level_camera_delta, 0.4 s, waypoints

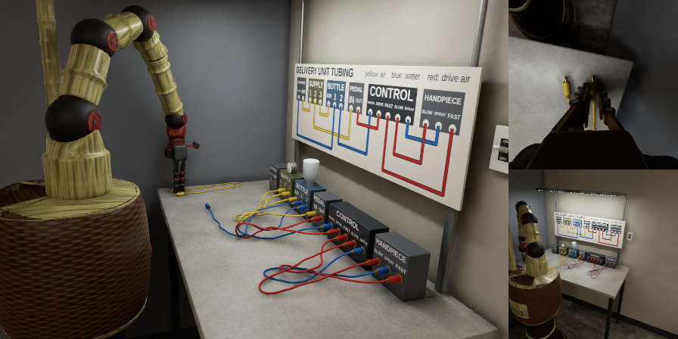R -302 493 1565, 0 100 0, -53 0 85, 13. Base. Camera 516, 0 26 97, 100 -2 0

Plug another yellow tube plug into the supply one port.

R507432497500526500487 B500500500
